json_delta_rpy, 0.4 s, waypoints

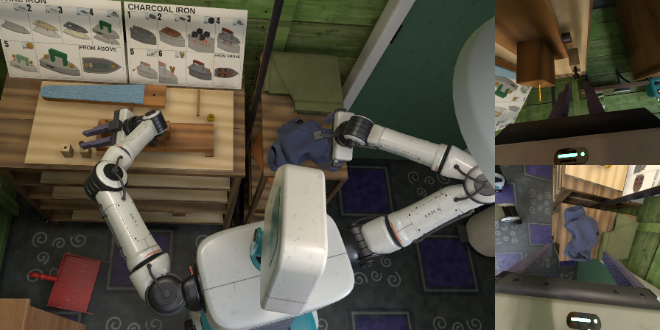R 387 -301 272, 34 -6 -94, 90 -29 34, 128. L 624 401 132, 22 84 -50, -97 25 0, 32. Base. Camera -101 211 1425, 37 -20 -91, -26 -96 11

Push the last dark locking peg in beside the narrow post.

{"right": {"position": {"x": 0.1, "y": 0.1, "z": 0.0}}, "left": {"position": {"x": 5.4, "y": 17.2, "z": -22.9}, "rotation": {"roll": -0.1, "pitch": 0.2, "yaw": 0.0}}, "base": {"forward": 0.1, "left": 0.0, "turn_left": 0.0}}
